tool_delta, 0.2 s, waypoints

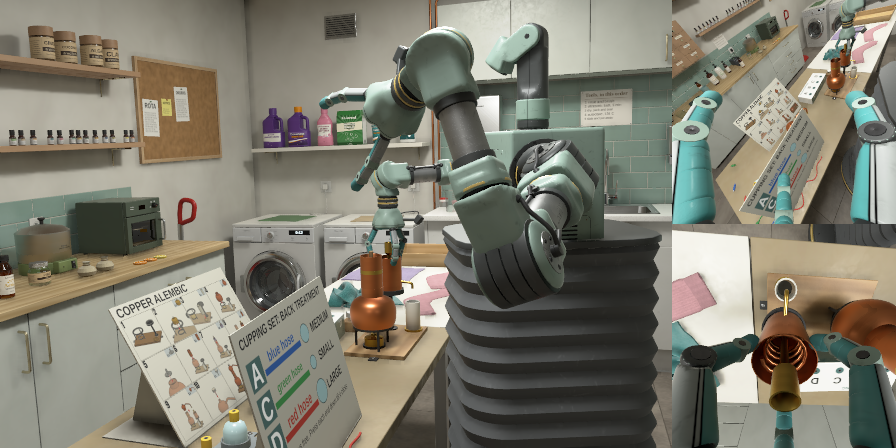R 141 348 1903, -1 100 -1, -73 -1 -69, 64, tips 0 -39 146, 34 20 146, -35 20 146. L 45 -1 1076, -40 40 82, 86 -14 49, 142, tips 0 82 147, 71 -41 147, -71 -41 147. Base. Camera 569, -1 13 99, 100 4 0

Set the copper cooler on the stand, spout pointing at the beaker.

R500500507500500500485t500533487i459478478m540475478 L500500500500500500500 B500500500
